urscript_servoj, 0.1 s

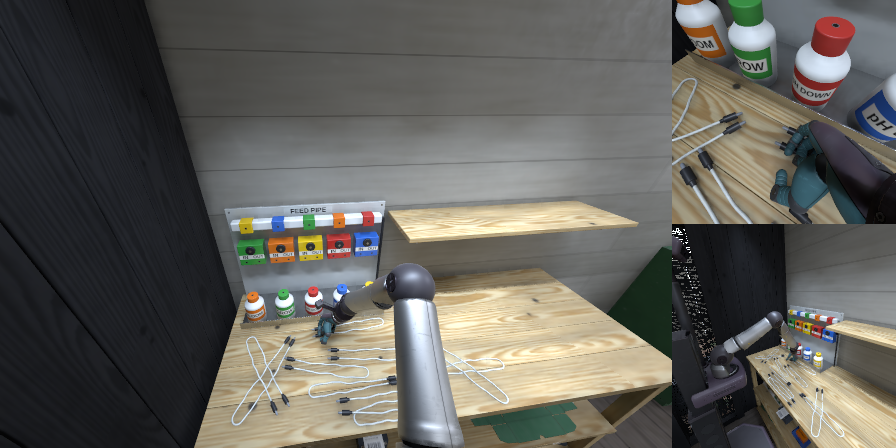R joints 12 64 20 81 17 25 -15, 600 130 17, -41 39 -83, 91 16 -37, 11, tips 17 28 106, 18 65 106, 7 43 74, -10 40 66, -21 39 60. Torso joints 744. Base. Camera 34 142 838, 87 -11 -47, -13 -99 0
servoj([0.2039, 1.1148, 0.3578, 1.4221, 0.2951, 0.4332, -0.2699])
rq_move(225)
set_thumb([0.017, 0.028, 0.106])
set_index([0.018, 0.065, 0.106])
set_middle([0.007, 0.043, 0.074])
set_ring([-0.010, 0.040, 0.066])
set_little([-0.021, 0.039, 0.060])
set_torso([0.744])
set_base([0.000, 0.000, 0.0000])

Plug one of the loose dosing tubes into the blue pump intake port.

servoj([0.2209, 1.1099, 0.3734, 1.4851, 0.2973, 0.3848, -0.2871])
rq_move(221)
set_thumb([0.017, 0.027, 0.106])
set_index([0.017, 0.067, 0.108])
set_base([0.000, 0.000, -0.0001])
